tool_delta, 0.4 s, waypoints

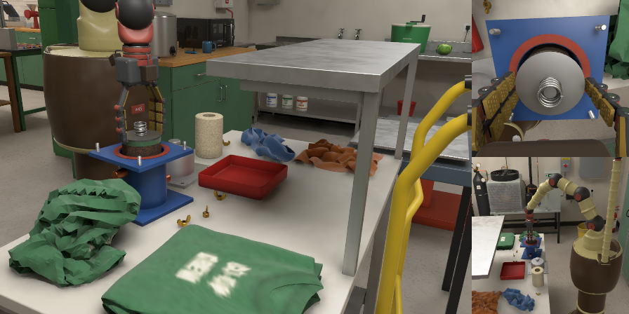R -224 289 1003, 0 100 1, -58 0 -81, 95. Camera 483, 1 33 94, 100 -3 0

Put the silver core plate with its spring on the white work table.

R500500500500500500490
